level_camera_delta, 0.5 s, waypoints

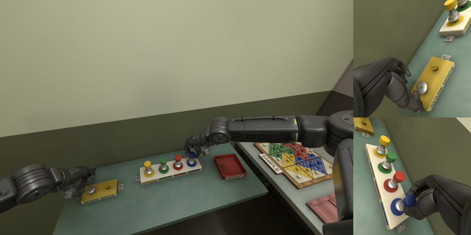R 69 477 410, 2 100 -2, -76 3 65, 20, tips 11 23 104, 21 55 105, 5 56 105, -8 34 48, -18 34 44. L -330 505 287, 0 100 0, -14 0 -99, 23, tips 13 -14 90, 14 -64 92, 5 -37 62, -8 -34 55, -18 -33 50. Base. Camera 1322, 0 56 83, 100 0 0

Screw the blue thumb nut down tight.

R499500501502638500485t503512497i498492498m500493497r499501499l500500500 L500500499500500500501t500501500i500500500m500500499r500500500l500500500 B500500500
